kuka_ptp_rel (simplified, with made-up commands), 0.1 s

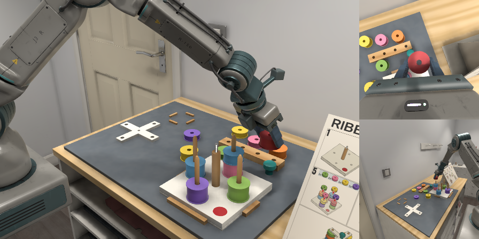R joints 36 40 -11 89 43 31 -63, 575 -425 160, 48 -14 -87, -25 -97 2, 53. Torso joints 574. Base. Camera -144 -839 597, 63 65 -43, 71 -71 -3

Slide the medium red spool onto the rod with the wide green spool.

PTP_REL {A1 2.69, A2 -2.46, A3 1.32, A4 2.70, A5 -0.06, A6 1.38, A7 -4.40}
GRIP(42.7)
